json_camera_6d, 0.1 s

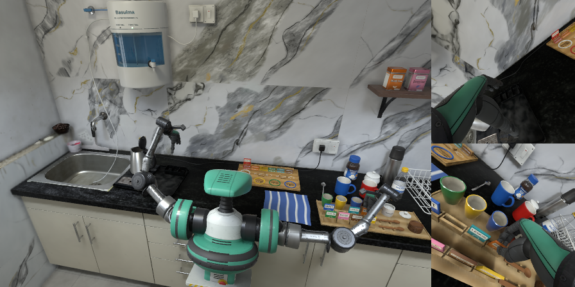R 811 352 1367, 1 89 45, 21 -44 87, 1, tips 15 39 124, 23 56 125, 6 55 126, -10 40 63, -21 39 56. L -239 21 1533, 1 89 45, -20 44 -88, 96, tips 15 12 123, 21 -106 124, 4 -106 125, -13 -107 122, -28 -104 102. Base. Camera 1010, -1 -89 -45
{"right": {"position": [0.811, 0.352, 1.367], "rotation": [-0.977, -0.087, 0.194, 0.212, -0.438, 0.873], "gripper": 0.001, "thumb": [0.015, 0.039, 0.124], "index": [0.023, 0.056, 0.125], "middle": [0.006, 0.055, 0.126], "ring": [-0.010, 0.040, 0.063], "little": [-0.021, 0.039, 0.056]}, "left": {"position": [-0.239, 0.021, 1.533], "rotation": [0.980, 0.081, -0.179, -0.196, 0.440, -0.876], "gripper": 0.096, "thumb": [0.015, 0.012, 0.123], "index": [0.021, -0.106, 0.124], "middle": [0.004, -0.106, 0.125], "ring": [-0.013, -0.107, 0.122], "little": [-0.028, -0.104, 0.102]}, "base": [0.000, 0.000, 0.000]}

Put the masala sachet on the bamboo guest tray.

{"right": {"position": [0.811, 0.324, 1.355], "rotation": [-0.977, -0.087, 0.195, 0.213, -0.439, 0.873], "gripper": 0.000, "thumb": [0.016, 0.046, 0.122], "index": [0.023, 0.053, 0.124], "middle": [0.006, 0.050, 0.124], "ring": [-0.010, 0.040, 0.061], "little": [-0.020, 0.040, 0.055]}, "left": {"position": [-0.240, 0.021, 1.533], "rotation": [0.980, 0.081, -0.179, -0.197, 0.441, -0.876], "gripper": 0.096, "thumb": [0.015, 0.012, 0.123], "index": [0.021, -0.106, 0.124], "middle": [0.004, -0.106, 0.125], "ring": [-0.013, -0.107, 0.122], "little": [-0.028, -0.104, 0.102]}, "base": [0.000, 0.000, 0.000]}
